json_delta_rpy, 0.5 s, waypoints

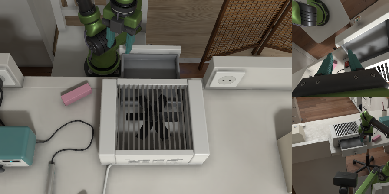R 170 -60 103, 9 -21 -97, 93 38 0, 46. Camera 568 -419 842, -28 35 -89, 72 69 5

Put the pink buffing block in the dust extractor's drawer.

{"arm": {"position": {"x": -12.1, "y": -163.9, "z": -25.9}, "rotation": {"roll": 6.0, "pitch": 2.6, "yaw": -33.7}}}
